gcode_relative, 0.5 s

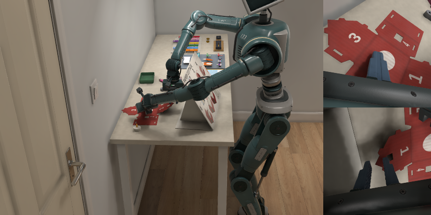R 476 17 897, 3 -1 -100, 100 2 3, 25. L 632 36 856, 27 -75 -60, -91 -41 11, 0. Base. Camera 238 2010 1871, 13 -88 -45, -99 -13 -5

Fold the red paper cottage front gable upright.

T1 G91 G1 X35.3 Y1.0 Z28.3
